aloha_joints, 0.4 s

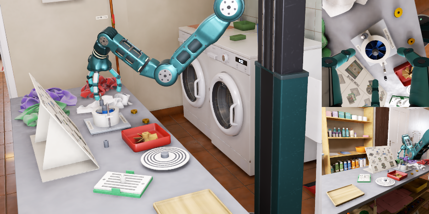R joints 23 39 92 -19 -95 -158, 549 -234 972, 0 0 -100, -61 79 0, 114, tips 0 -62 153, 58 33 153, -58 34 153. Torso joints 668. Base. Camera 624 1483 1514, -17 -92 -35, -98 20 -7
[0.394, 0.673, 1.612, -0.329, -1.650, -2.754, 0.77, 0.000, -0.062, 0.153, 0.058, 0.033, 0.153, -0.058, 0.034, 0.153, 0.668, 0.000, 0.000, 0.000]

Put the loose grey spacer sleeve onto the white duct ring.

[0.240, 0.624, 1.695, -0.411, -1.718, -2.670, 0.58, 0.000, -0.054, 0.153, 0.041, 0.023, 0.153, -0.041, 0.024, 0.153, 0.668, 0.000, 0.000, 0.000]
